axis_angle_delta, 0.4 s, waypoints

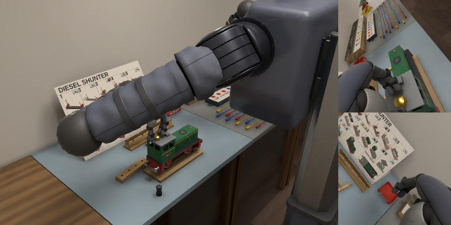R 439 -300 333, 0 0 -100, 94 34 0, 78, tips 15 0 124, 24 93 126, 7 93 126, -10 40 66, -21 39 59. L 402 79 172, 0 -2 -100, -9 100 -2, 29, tips 15 -25 125, 24 -68 126, 7 -69 125, -10 -41 64, -21 -39 58. Base. Camera -257 766 774, 58 -66 -48, -75 -66 0

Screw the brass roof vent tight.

right position: 0.0 0.0 0.0; gripper: 7.8; thumb: 0.0 -0.1 0.0; index: 0.0 0.0 0.0; middle: 0.0 0.0 0.0; ring: 0.0 0.0 -0.1; little: 0.0 0.0 0.0
left position: 0.2 0.1 -0.1; rotation: 0.00 0.00 1.00 34.1; gripper: 2.9; thumb: 0.0 0.0 0.0; index: 0.0 0.0 0.0; middle: 0.0 0.0 0.0; ring: 0.0 0.1 0.2; little: 0.0 0.0 0.1
base: 0.0 0.0 0.0
